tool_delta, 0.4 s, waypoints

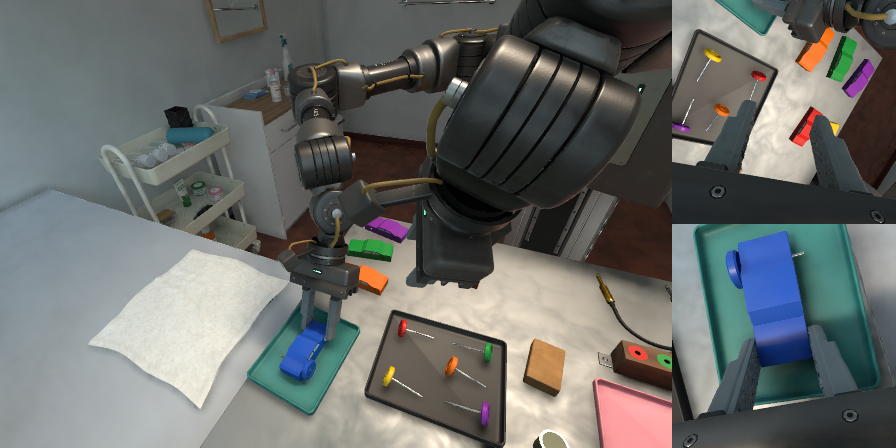R -61 494 343, -17 86 -48, -87 10 49, 40. L 76 261 270, -12 89 44, 13 -43 90, 46. Camera 517, -4 61 79, 100 6 0

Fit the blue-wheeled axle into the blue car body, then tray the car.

R501500499500500500514 L500500500
